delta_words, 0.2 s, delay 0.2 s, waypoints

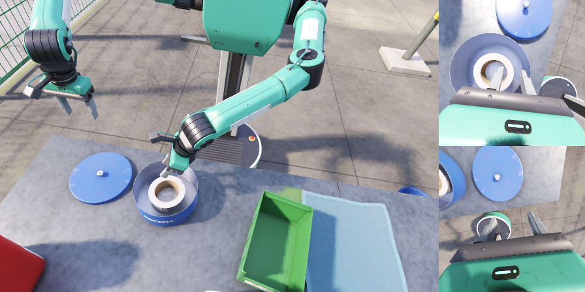R -362 536 522, 1 100 0, -99 1 13, 70. L -107 640 409, -47 88 1, 1 0 100, 37. Camera 755, 7 78 62, 100 -9 0

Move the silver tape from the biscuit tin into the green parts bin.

R right 2 tipaway 0 L right 2 up 2 tipaway 0
